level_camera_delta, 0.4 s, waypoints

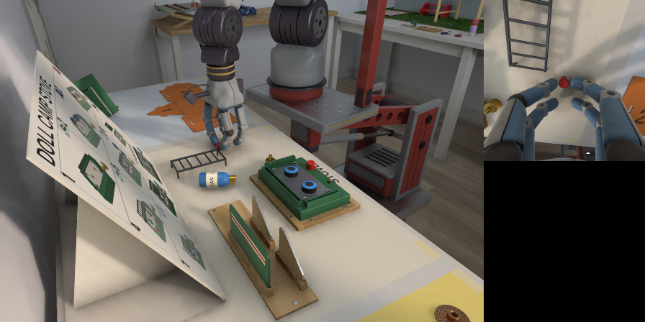R -52 373 730, 0 100 1, -59 0 81, 19, tips 18 -17 146, 18 18 146, -18 18 146, -18 -18 146. Base. Camera 393, -2 51 86, 100 4 0

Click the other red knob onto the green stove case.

R500504500500500500481t500501500i500499500m500494500r500506500 B500501500
